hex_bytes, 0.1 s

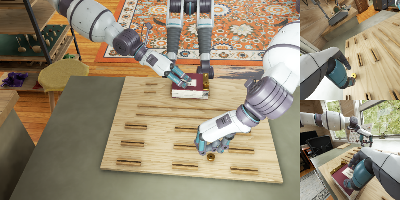R 88 687 828, 70 70 13, 34 -17 -93, 49, tips 23 24 153, 30 93 154, 6 94 155. L 152 708 494, 0 100 0, 99 0 14, 18, tips 22 -31 153, 23 -84 154, 9 -54 93. Base. Camera 772, -4 70 71, 100 5 0

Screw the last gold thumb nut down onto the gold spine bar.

8008008008008008008C37F57F37FF8008008008008008007F980386A800800800D8F800800800800800800800800800800800800
